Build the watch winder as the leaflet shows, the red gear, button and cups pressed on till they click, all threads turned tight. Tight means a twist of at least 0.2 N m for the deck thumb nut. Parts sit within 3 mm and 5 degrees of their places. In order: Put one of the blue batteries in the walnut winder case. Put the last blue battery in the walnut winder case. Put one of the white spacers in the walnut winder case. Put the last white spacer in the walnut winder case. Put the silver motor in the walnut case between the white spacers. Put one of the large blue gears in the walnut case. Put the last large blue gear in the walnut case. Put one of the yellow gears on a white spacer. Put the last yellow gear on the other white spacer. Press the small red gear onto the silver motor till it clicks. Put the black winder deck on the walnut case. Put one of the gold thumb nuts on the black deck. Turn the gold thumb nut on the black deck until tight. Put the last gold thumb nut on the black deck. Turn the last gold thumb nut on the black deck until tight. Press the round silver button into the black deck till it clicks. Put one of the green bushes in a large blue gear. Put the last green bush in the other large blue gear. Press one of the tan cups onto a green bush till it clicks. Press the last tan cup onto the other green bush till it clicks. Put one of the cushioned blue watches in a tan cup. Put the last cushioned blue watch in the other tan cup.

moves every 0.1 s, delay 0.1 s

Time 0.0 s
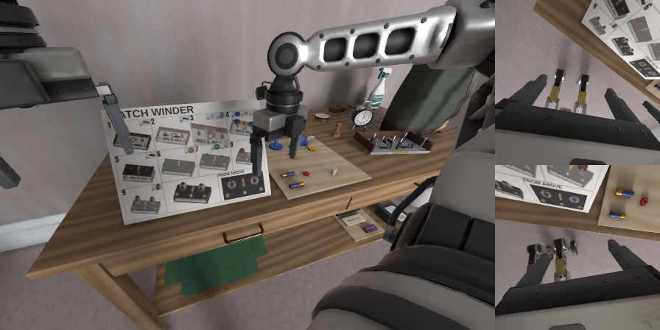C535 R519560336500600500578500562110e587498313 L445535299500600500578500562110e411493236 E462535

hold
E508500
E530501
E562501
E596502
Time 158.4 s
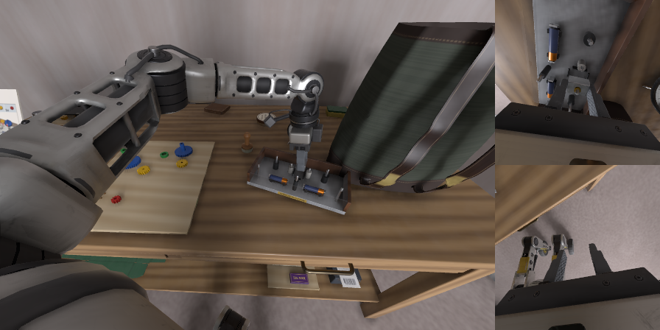C541 R600560261500600500595500470044e625517194 L542586348516599493539500592037e465524329 E527541

L500505500
hold
L500502501
L500501500
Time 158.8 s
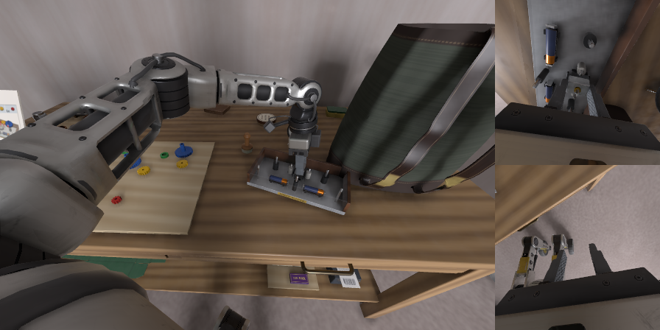C541 R600561261500600500595500470044e625517194 L542589348516599493539500592037e466526330 E527541

hold
hold
hold
L499503500
L499507499
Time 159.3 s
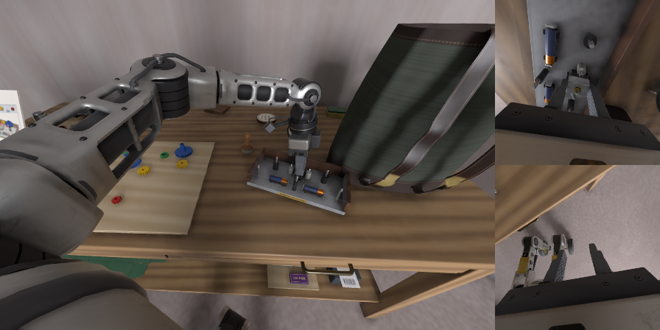C541 R600561261500600500595500470044e625517194 L542590348516599493539500592037e466526330 E527541

L499509499
L500508500
L500504500
hold
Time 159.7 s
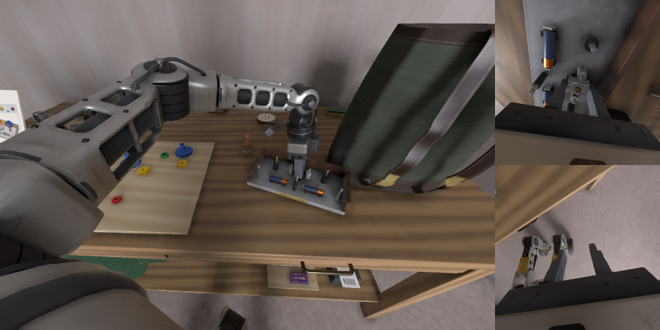C541 R600561261500600500595500470044e625517194 L542593348516599493539500592037e465527330 E527541

hold
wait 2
L500501500
L500503500500500500510
L500503500500500500509
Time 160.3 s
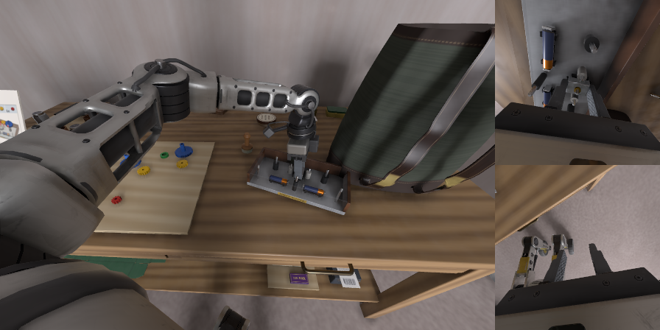C541 R600561261500600500595500470044e625517194 L542593348516599493539500592037e465528330 E527541

hold
hold
L500499500
L500492500
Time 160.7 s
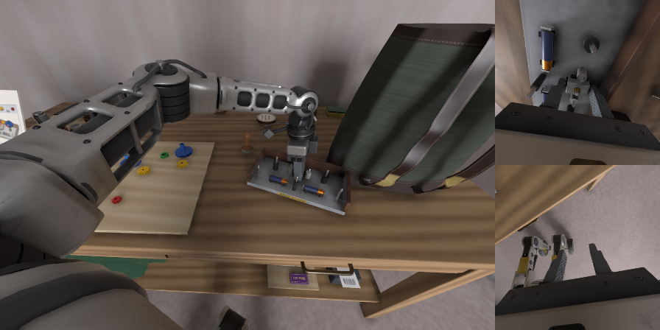C541 R600561261500600500595500470044e625517194 L542594348516599493539500592046e465528330 E527541

L500483500
L499470500
L493463500
L476469503501500501500
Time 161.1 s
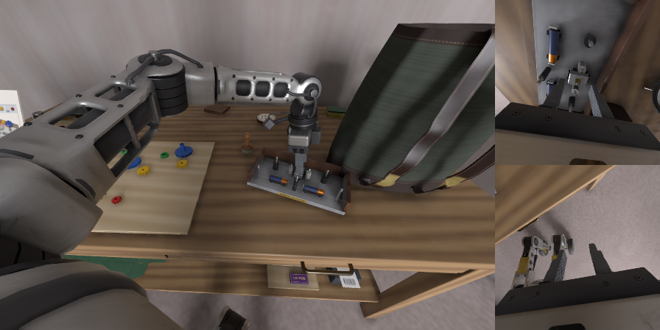C541 R600561261500600500595500470044e625517194 L542584348516599493539500592046e465525330 E527541

L458481505501500501497
L448492506500500502500
L446498506500500502500
L446500507501500502500e454496493
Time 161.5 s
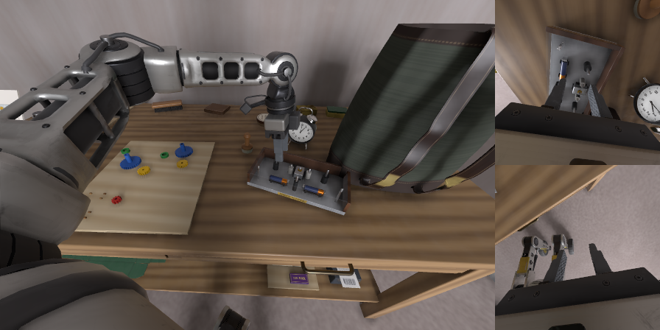C541 R600561261500600500595500470044e625517194 L524577350514599495539500592043e450520330 E527541

L446500507501500502500
L446500506500500502500
L446501506500500502496
L446501506500500503500
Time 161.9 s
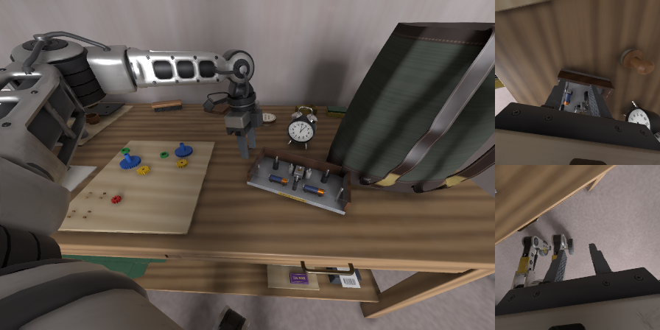C541 R600560261500600500595500470044e625517194 L500577352512599496539499592043e430519326 E527541

L446500506501500503500
L446500507
L446500506500500502500
L446500507500500502500
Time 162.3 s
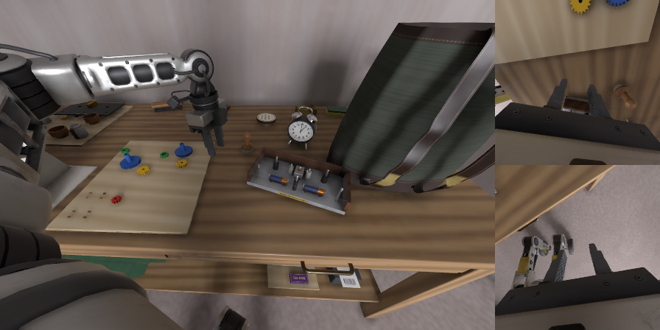C541 R600560261500600500595500470044e625517194 L477577355509600497539499592039e413522318 E527541

L446500506501500502496
L446500506501500502500
L446500506501500503500
L446500507
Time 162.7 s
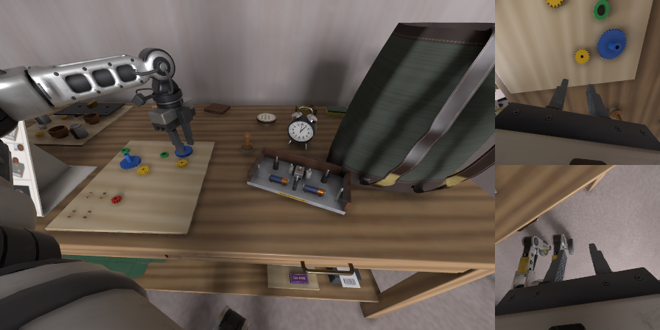C541 R600560261500600500595500470044e625517194 L454577358507600498539499592035e401527308 E527541

L446500507501500502500
L446501506501500502500
L447501506500500503496
L446500507500500503500
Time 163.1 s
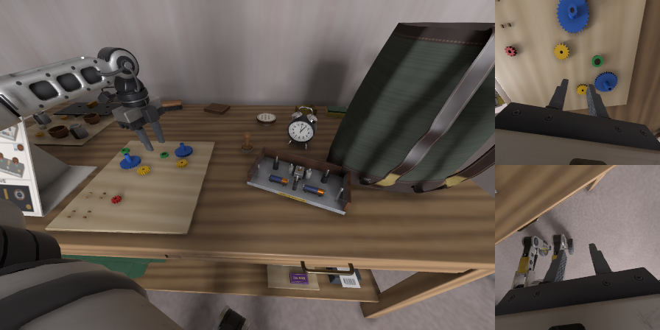C541 R600560261500600500595500470044e625517194 L430577360504600499539499592035e393530299 E527541

L447500507501500502500
L448502506501500502500
L453504505501500502500
L470508503
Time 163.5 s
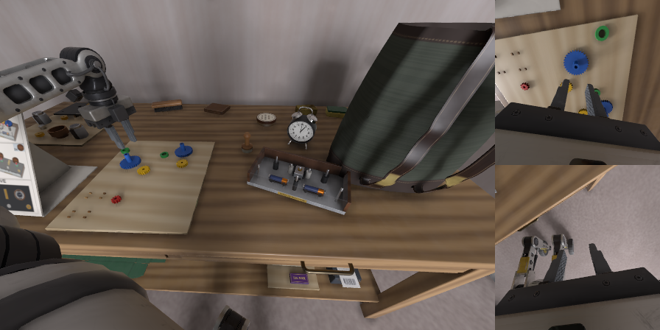C541 R600560261500600500595500470044e625517194 L407578363501600500539500592031e390532294 E527541

L488510502
L499509501
L501506500
L501503500
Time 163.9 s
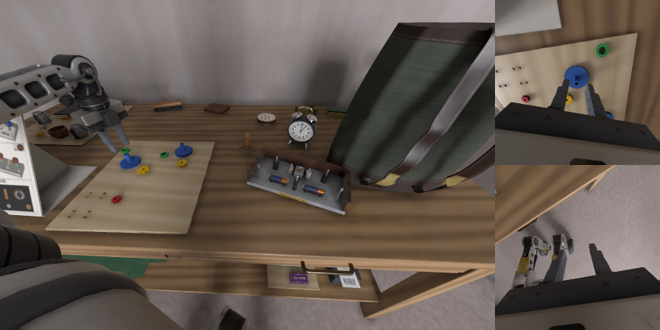C541 R600560261500600500595500470044e625517194 L402581364500600500539500592031e389533293 E527541

L500502500
hold
hold
hold
L503505499
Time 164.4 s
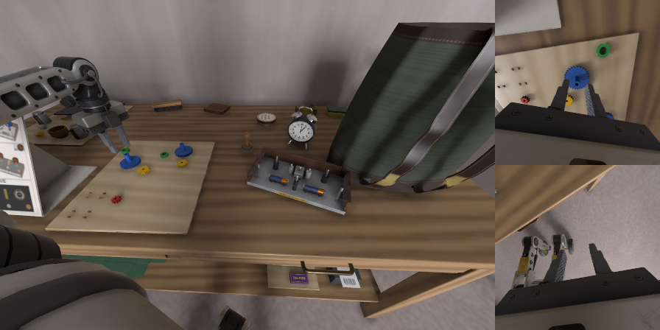C541 R600560261500600500595500470044e625517194 L402582364500600500539500592031e389533293 E527541

L505511498
L505514498
L503514499
L501514500
